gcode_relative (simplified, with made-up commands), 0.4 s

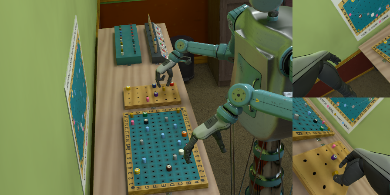R 288 -592 58, 6 0 -100, 100 4 6, 15, tips 15 26 124, 15 68 125, 6 43 74. L 416 344 328, 0 0 -100, -100 0 0, 96, tips 15 12 123, 21 -106 124, 4 -106 125. Base. Camera 815 1382 1189, -18 -84 -51, -97 25 -6

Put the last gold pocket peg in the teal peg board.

T1 G91 G1 X-0.1 Y-0.4 Z-12.5 A0.0 B0.0 C6.8 S4.2
T1 M100 (thumb) -0.9 3.4 0.0
T1 M100 (index) 0.1 -4.5 0.1
